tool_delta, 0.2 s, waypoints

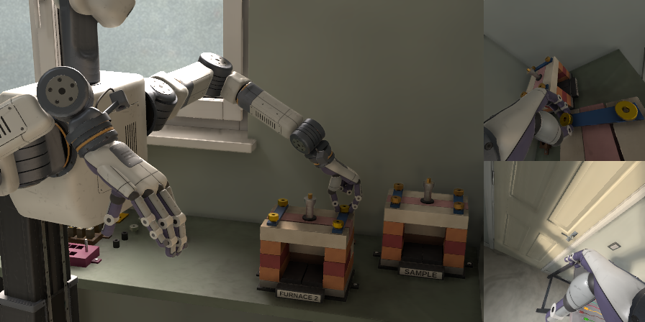R -137 405 939, 0 100 0, 91 0 -41, 96, tips 15 -12 123, 21 106 124, 4 106 125, -13 107 122, -28 104 102. L 276 694 1804, -1 100 1, -99 -1 -10, 18, tips 15 -30 124, 24 -64 125, 5 -63 125, -10 -43 56, -22 -42 51. Base. Camera 896, 0 30 95, 100 0 0

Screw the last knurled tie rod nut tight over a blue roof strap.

R500501500500500500500t500500500 L500499500501501535485t504466485i497518493m500516493r500500500l500500500 B500500500
